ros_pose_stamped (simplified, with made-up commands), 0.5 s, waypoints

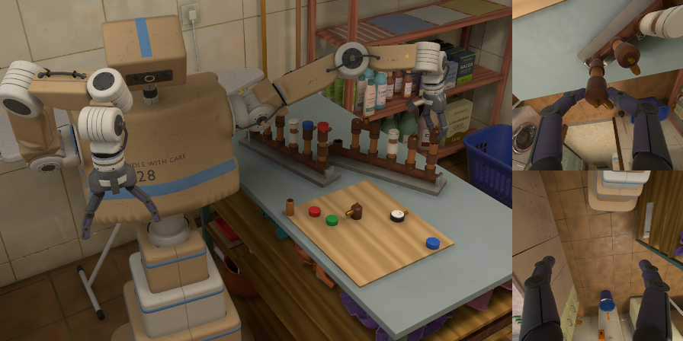R 383 -143 1116, 0 0 -100, 0 100 0, 126, tips 0 -74 146, 0 74 147. L 126 827 993, 2 19 -98, -100 4 -1, 25, tips 0 20 145, 0 -22 146. Base. Camera 1363 -180 1826, -80 28 -53, 35 94 -4
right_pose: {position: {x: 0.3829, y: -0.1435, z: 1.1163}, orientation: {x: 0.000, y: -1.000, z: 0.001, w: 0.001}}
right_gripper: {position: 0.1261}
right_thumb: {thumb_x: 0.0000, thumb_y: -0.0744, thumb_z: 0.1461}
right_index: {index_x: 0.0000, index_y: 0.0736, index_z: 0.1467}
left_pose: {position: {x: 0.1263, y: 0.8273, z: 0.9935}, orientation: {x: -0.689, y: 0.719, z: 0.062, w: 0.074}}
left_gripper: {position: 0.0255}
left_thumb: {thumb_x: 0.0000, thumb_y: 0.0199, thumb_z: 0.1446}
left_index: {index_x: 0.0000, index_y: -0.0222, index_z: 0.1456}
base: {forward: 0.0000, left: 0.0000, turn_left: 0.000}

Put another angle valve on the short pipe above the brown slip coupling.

right_pose: {position: {x: 0.3835, y: -0.1433, z: 1.1155}, orientation: {x: 0.001, y: -1.000, z: 0.000, w: 0.001}}
left_pose: {position: {x: 0.1263, y: 0.8273, z: 0.9895}, orientation: {x: -0.689, y: 0.718, z: 0.063, w: 0.074}}
left_gripper: {position: 0.0112}
left_thumb: {thumb_x: 0.0000, thumb_y: -0.0210, thumb_z: 0.1173}
left_index: {index_x: 0.0000, index_y: 0.0342, index_z: 0.1007}
